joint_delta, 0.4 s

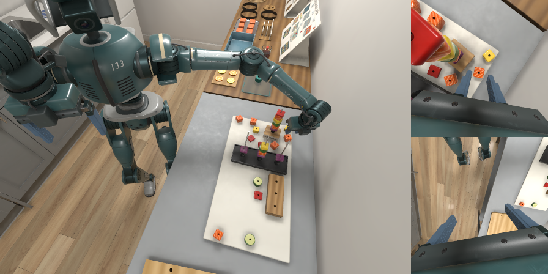R joints 139 8 -108 72 -41 98 -120, 417 -2 1292, 0 0 -100, 0 100 0, 110. L joints 90 81 -108 49 -90 91 141, 283 717 947, -31 3 -95, 12 99 -1, 34. Torso joints 439. Base. Camera 742 250 1659, -57 9 -81, 18 98 -1

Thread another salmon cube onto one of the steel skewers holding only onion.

L452485490481537453496500 B500500500
